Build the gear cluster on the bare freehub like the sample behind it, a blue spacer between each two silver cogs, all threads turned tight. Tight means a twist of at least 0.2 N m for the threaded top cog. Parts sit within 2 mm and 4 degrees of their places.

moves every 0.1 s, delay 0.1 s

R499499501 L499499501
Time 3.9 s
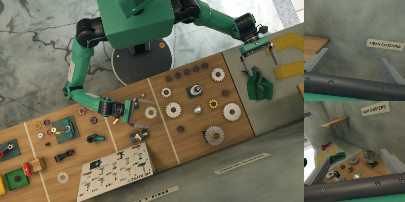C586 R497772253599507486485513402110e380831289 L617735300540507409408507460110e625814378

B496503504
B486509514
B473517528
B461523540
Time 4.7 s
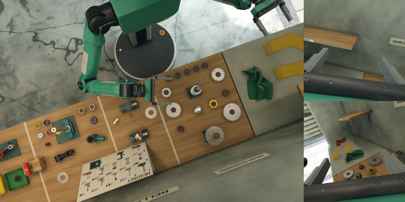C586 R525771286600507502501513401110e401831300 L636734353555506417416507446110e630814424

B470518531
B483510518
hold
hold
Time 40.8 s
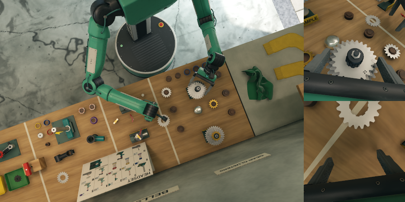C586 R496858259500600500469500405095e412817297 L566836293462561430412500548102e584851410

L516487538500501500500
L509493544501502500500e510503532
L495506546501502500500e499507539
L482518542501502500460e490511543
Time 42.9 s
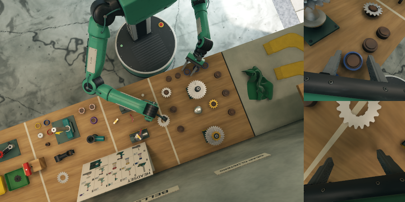C586 R497857259500600500469500405095e412817297 L553859324458562434415500553056e575858447

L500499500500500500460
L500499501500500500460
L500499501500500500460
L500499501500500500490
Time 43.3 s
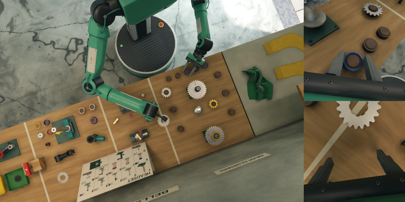C586 R497857259500600500469500405095e412817297 L553859324458562434415500553042e575858447

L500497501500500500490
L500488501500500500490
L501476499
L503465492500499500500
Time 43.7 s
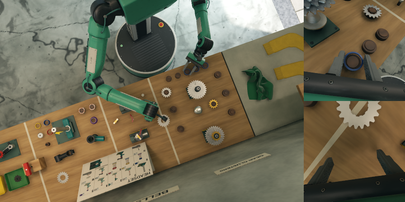C586 R497857259500600500469500405095e412817297 L553855324458562434415500553041e575858446

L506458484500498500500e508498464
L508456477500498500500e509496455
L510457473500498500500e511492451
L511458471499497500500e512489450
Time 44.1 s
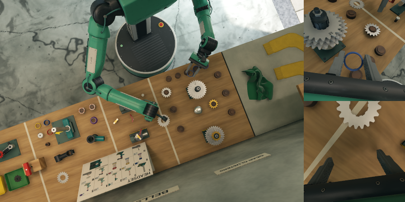C586 R497857259500600500469500405095e412817297 L556838316460562433414500551041e579856433

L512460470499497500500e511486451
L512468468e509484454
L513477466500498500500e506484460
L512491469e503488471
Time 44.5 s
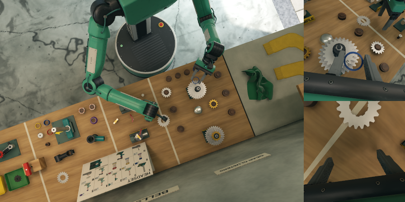C586 R497857259500600500469500405095e412817297 L561824302462562431412500548041e584851412

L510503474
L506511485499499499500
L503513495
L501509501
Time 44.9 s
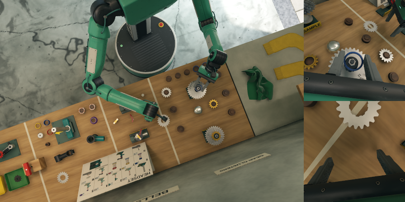C586 R497857259500600500469500405095e412817297 L565826293464562431411500546041e585847404

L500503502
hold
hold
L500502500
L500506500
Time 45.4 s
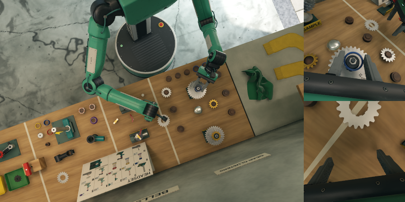C586 R496857259500600500469500405095e412817297 L565827293464562431411500546041e585848405

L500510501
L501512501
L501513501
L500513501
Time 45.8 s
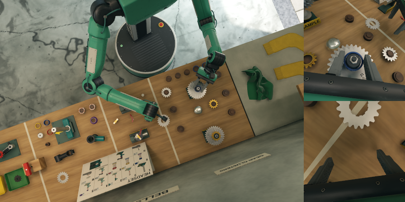C586 R496857259500600500469500405095e412817297 L565831292464562431411500546041e584849407

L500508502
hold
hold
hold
